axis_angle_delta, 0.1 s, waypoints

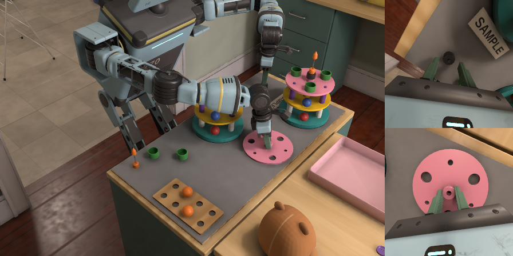R 674 8 33, 21 14 -97, 57 -82 0, 28. L 434 315 60, 0 0 -100, 50 -87 0, 46. Base. Camera 1229 -957 1022, -53 55 -65, 72 69 -1

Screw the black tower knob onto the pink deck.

right position: -0.2 0.0 4.8; rotation: 0.20 -0.13 0.97 0.4; gripper: 0.0
left position: 0.0 0.0 0.0; rotation: 0.19 -0.32 -0.93 0.2
base: 0.0 0.0 0.0
